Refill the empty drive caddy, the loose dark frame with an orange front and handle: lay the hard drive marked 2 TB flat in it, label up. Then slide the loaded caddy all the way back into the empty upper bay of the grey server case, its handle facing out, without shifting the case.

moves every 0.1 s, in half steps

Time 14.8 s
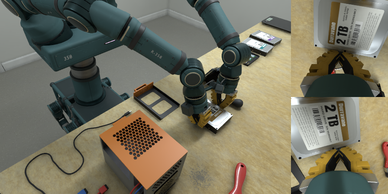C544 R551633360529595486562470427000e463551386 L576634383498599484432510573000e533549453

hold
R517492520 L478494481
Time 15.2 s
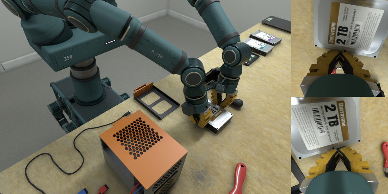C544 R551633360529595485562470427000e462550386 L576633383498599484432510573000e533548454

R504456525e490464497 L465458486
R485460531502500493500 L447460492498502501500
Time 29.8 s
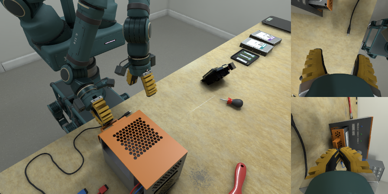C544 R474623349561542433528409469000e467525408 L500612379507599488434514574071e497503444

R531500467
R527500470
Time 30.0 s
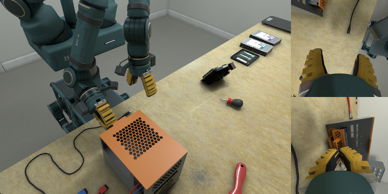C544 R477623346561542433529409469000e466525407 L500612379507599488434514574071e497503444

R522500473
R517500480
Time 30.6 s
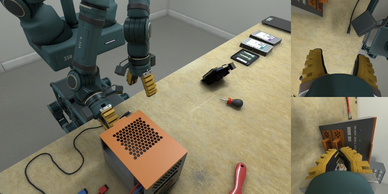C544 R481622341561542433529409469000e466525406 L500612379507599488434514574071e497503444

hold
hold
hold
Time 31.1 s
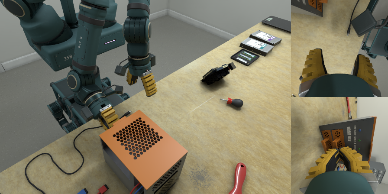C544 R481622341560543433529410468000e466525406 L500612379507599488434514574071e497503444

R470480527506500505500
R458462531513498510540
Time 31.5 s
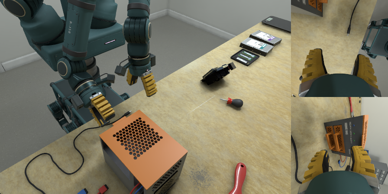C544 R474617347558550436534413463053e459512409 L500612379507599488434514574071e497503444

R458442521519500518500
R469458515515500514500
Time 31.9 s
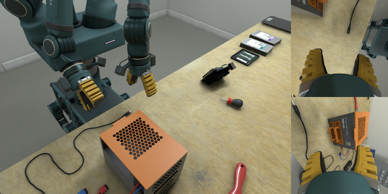C544 R466605351552564443543423453071e447497412 L500612379507599488434514574071e497503444

hold
hold
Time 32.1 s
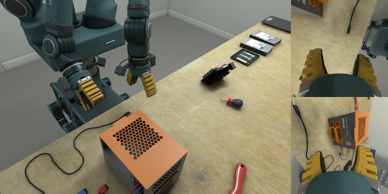C544 R466605351552564443543423452071e446496412 L500612379507599488434514574071e497503444

hold
hold
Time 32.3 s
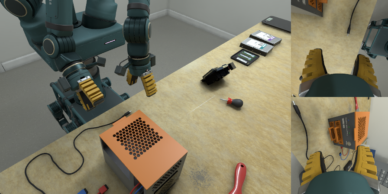C544 R466605351552564443543423452071e446496412 L500612379507599488434514574071e497503444

hold
hold
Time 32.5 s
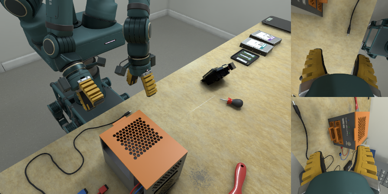C544 R466605351552564443543423452071e447496412 L500612379507599488434514574071e497503444

hold
hold
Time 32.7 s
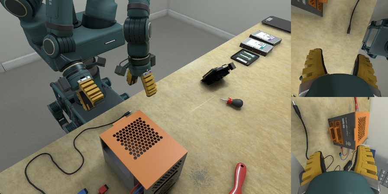C544 R466605351552564443543423452071e447496412 L500612379507599488434514574071e497503444

done
